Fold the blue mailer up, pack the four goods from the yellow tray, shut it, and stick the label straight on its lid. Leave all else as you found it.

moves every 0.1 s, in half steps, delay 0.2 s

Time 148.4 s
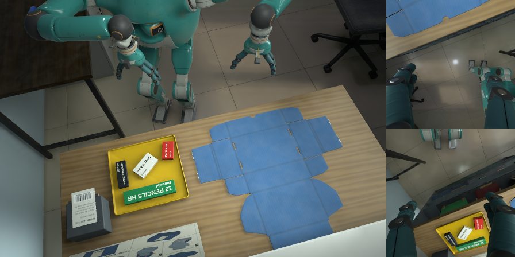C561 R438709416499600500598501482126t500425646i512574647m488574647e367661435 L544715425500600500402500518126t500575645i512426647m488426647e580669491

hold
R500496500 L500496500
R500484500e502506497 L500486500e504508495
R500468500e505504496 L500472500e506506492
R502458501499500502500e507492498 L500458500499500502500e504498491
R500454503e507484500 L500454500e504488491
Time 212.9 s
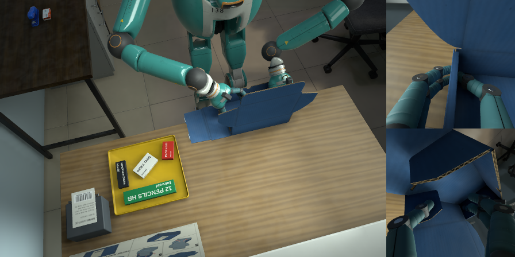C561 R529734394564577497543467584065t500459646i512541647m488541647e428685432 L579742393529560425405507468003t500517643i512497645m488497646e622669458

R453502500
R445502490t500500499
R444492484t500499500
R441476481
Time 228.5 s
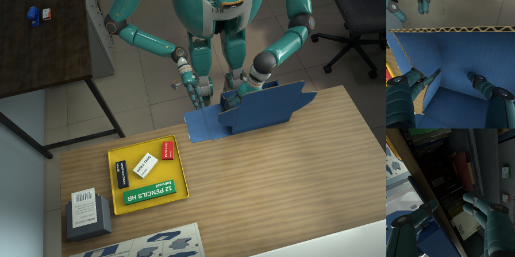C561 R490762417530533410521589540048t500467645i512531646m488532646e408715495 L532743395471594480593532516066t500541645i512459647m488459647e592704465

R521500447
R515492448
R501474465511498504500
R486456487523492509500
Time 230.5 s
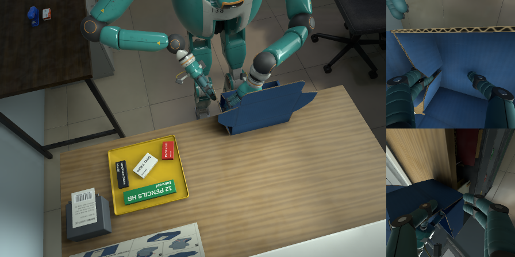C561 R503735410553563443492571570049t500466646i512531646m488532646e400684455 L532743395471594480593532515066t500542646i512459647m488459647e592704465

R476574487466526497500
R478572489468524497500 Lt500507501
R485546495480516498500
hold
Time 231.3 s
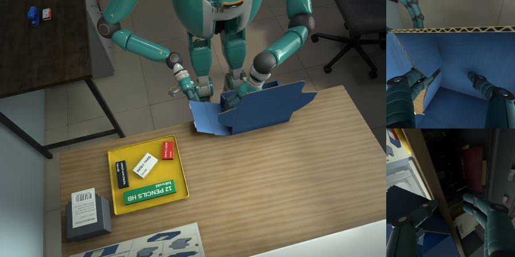C561 R491755406539540417508588546048t500466646i512531646m488532646e403708482 L532743395471594480593532515066t500542645i512459647m488459647e592704465

L500484500e499504504
L496446499499500504500
L494414499498502502500t500496500i500503500m500503500
L520434500497516495500t500483498i500511499m500511499
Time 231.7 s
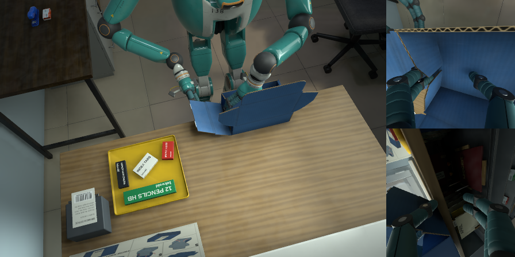C561 R491755405539540417508588546048t500466646i512531646m488532646e403708482 L532740395470594481593533516071t500547646i512459647m488459647e592703464

L553470503496528491500t500471494i500519497m500519497
L571488505497534487500t500500499i500502500m500502500
L571490505495534487500t500501501i500505501m500505501
R500502502 L569498504495534487500t500499502i500503501m500503501
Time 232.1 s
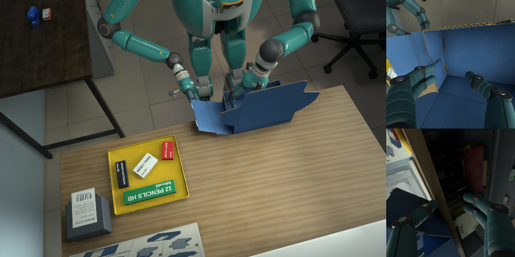C561 R491755405539540417508588546048t500466646i512531646m488532646e403708482 L537728395471594481595530505048t500533645i512468646m488468646e596699461

L562512505495534487500t500492501i500504501m500504501
L546536506495534485500t500495500i500505500m500505500
L530560504495534485500t500495500i500504500m500504500
L512572502495534487500t500489497i500509498m500509498
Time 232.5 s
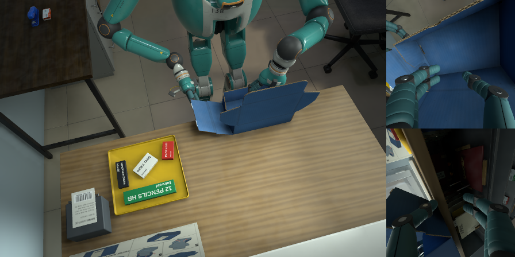C561 R491755406539540417508588546048t500466646i512531646m488532646e403708482 L552727396476596484596520478039t500529646i512473646m488473647e607695462

L502572500495532487500t500497500i500502500m500502500
L498556502496520491500t500493498i500506499m500506499
L498538500t500503501i500498501m500498501
R499500496502498500500 L500532500t500503501
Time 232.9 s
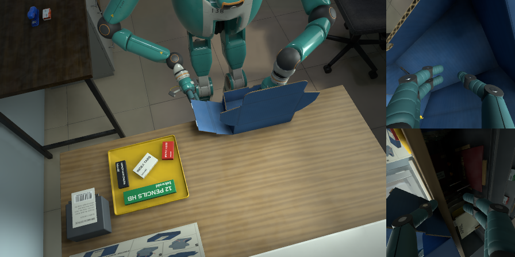C561 R491755406539540417508588546048t500466646i512531646m488532646e403708482 L556741397483598486588509454025t500521644i512479646m488479646e608696464

R497496493504496501500t500499499i500502500m500502500 L500528502
R499480496511490504500 L500528502t500505502
R504460499519484506500 Lt500506502i500497501
R516452501523482505500 Lt500507503
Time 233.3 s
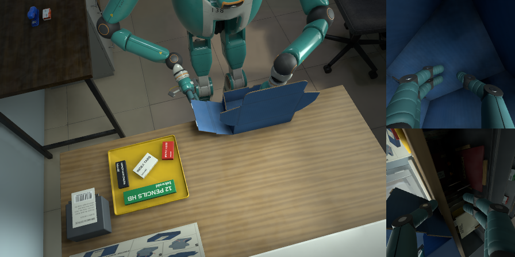C561 R491754405540541418507588547049t500466646i512532646m488532646e403706481 L556746397484598485587507451024t500520644i512479646m488478647e608697466

R524452501524484503500 Lt500508503i500497502
R531454500524484501500 Lt500509504i500496502
R533454499522484501500 Lt500510504
R529458498518484500500 Li500495503
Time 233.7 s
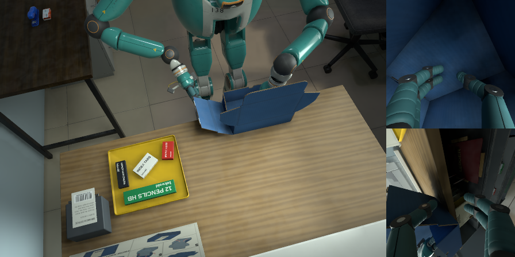C561 R494745406548554431498579561051t500465645i512533646m488534646e398692466 L556746397484598485587506451025t500520643i512479645m488477647e608697465

R527466498516484499500 Lt500511505
R524474495511482496500t500500501 Lt500512505i500494503
R520480492506480493500 Lt500513505
R520484494502480490500 Li500493503
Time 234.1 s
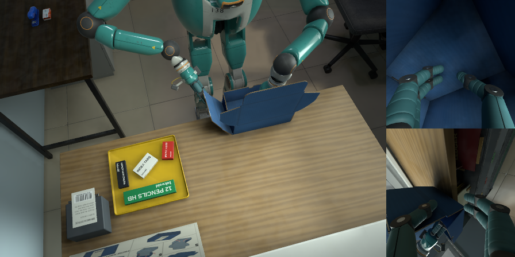C561 R501737407555563446490570571051t500465645i512533646m488534646e398680454 L556746397484598485587506451025t500520644i512479646m488477647e608697465

R522486494502484488500 Lt500515505
R529488500504496482500 Li500492503
R534490503505506478500 Lt500516504
R524496503503506484500t500499500 L500530502t500517504i500491502
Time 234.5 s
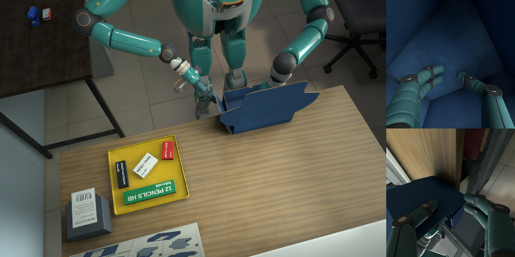C561 R505733407566561456485568571050t500466646i512533646m488534646e398674451 L556746397485598485587506451025t500520645i512480646m488477647e608697465

Lt500518504i500490502
Lt500518504
Lt500518504i500491502
Rt500499499 Lt500519504
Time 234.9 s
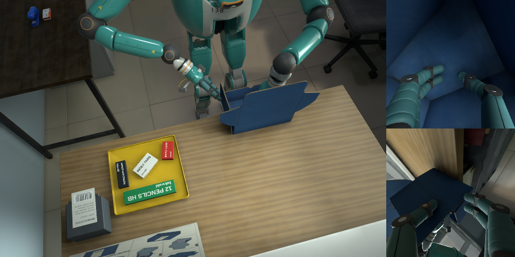C561 R510732408571554455494568573051t500466646i512533646m488534646e399680453 L556746397485598485587506451026t500521645i512478647m488477647e608697465

Li500492502
R501500494
Rt500499500
R501500494
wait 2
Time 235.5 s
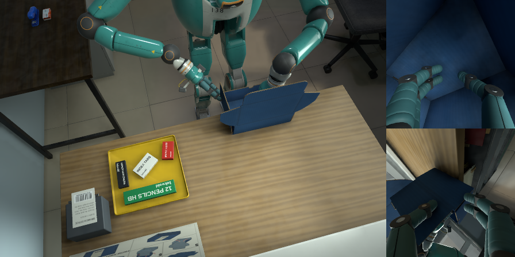C561 R510731408571554455494568573051t500465645i512533646m488534646e399680453 L556746397485598485587506451028t500522645i512476647m488477647e608697465

Lt500518503
R503500496492498500500 Li500493502
R509494498479494502500t500500501
R513490499471490504500 Li500493502
R513490499469488504500 Li500493502
R515494499476488509500
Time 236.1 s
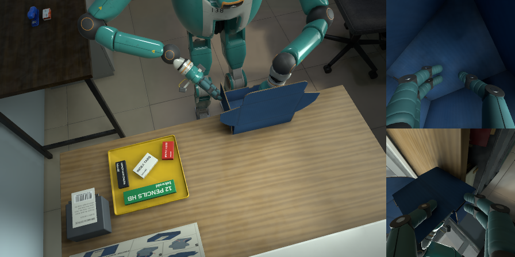C561 R510731408572551452493573568052t500465645i512533646m488534646e399682454 L555746397484598485587506451029t500523644i512477647m488477647e608697465

R517500497486488519500
R517502497494488527500 Lt500517504i500493502
R517504497496486530500
R517504497498486530500m500499501
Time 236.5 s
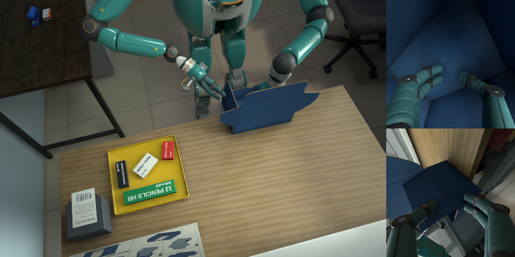C561 R513729408572548450481583552051t500465646i512533646m488534646e401683452 L555746397484598485587506451029t500523644i512477647m488477647e608698465

R517504497497484532500 Lt500516504
R517506497497482532500t500500499e537462453
R516506499497482532500t500501499
R515508497502484531500
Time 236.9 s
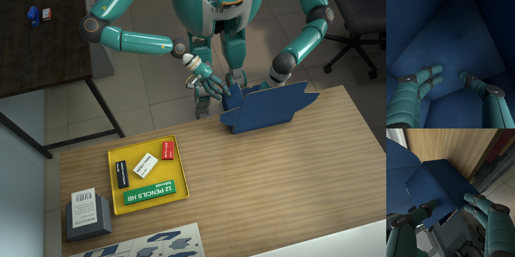C561 R516729408564562455457578546052t500465646i512533646m488534647e407673441 L555746397485598485587506451029t500523644i512477647m488477647e608697465

R513508495512492529500m500498500
R510508490519498528500
R508508489521500529500m500498500
R508510489520500529500t500500501 Lt500515505
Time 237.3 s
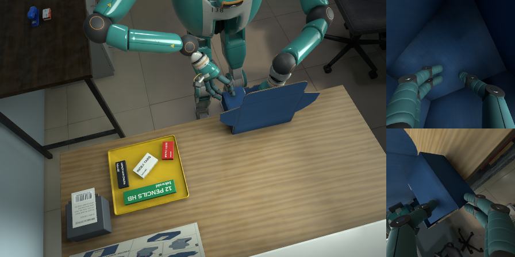C561 R518730408553576463437565542051t500466645i512533646m488534647e416665431 L555746397484598485587506451029t500523644i512477647m488477647e608697465

R508510489520500531500 Li500494502
R508510489520500531500
R508512489522500531500
R506514491522500531500 Lt500516504
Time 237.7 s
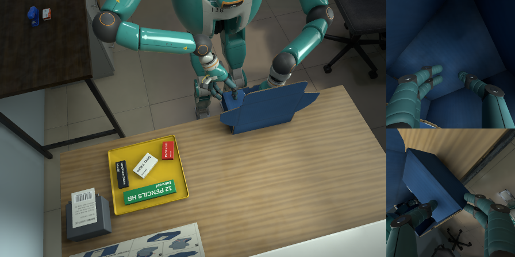C561 R519732408536590475425544549050t500466645i512533646m488533647e427657424 L555746397485598485587506451029t500522645i512476647m488477647e608697465

R506514491520502531500m500499499 Li500495501
R506516491521504529500t500499500
R504518493521504529500
R504518493521504529500
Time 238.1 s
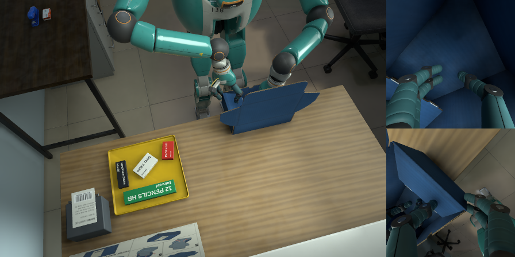C561 R520733407515598489418518554050t500466646i512533646m488533647e441654418 L556746397485598484587506451028t500522645i512476647m488477647e608697465

R504520493519504526500 Lt500516503i500496501
R501520494517504524500
R499520494515506524500
R499516494512504519500 Li500497501
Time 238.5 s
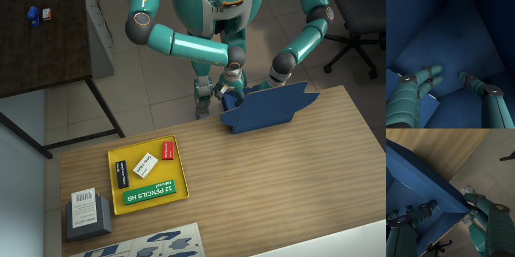C561 R521736406495600503418494557052t500465645i512533646m488534646e454655416 L556746397485598484587506451028t500522645i512476647m488477647e608697465

hold
hold
Rt500501500m500498500
hold
